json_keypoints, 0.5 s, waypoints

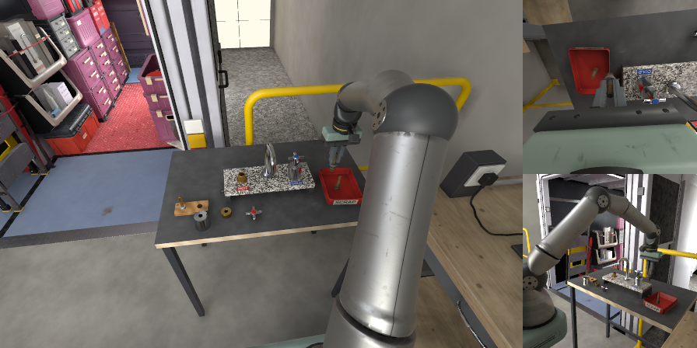R 603 -197 194, 0 0 -100, 1 100 0, 10. Base. Head -8 44. Camera 14 138 736, 71 -11 -70, -15 -99 0
{"arm": {"points": [602.2, -197.6, 314.0, 602.5, -212.7, 194.0, 602.8, -182.3, 194.0]}, "base": [0.0, 0.0, 0.000], "head": [-0.147, 0.770]}

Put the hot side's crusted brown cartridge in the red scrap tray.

{"arm": {"points": [588.5, -250.2, 255.0, 589.0, -260.6, 135.0, 589.2, -240.1, 135.0]}, "base": [0.0, 0.2, 0.000]}
